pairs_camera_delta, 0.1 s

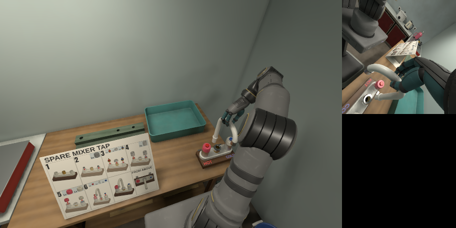R 251 36 610, -1 73 69, -96 18 -21, 15, tips 14 25 104, 21 53 105, 6 53 105. Base. Camera 761, 0 -73 -68

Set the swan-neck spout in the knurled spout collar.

position x=+24 y=+22 z=-7 rotation rx=-0.1 ry=+0.1 rz=-0.2 grip=-15 thumb thumb_x=+2 thumb_y=+20 thumb_z=-7 index index_x=-2 index_y=-11 index_z=-4 middle middle_x=-1 middle_y=-10 middle_z=-4
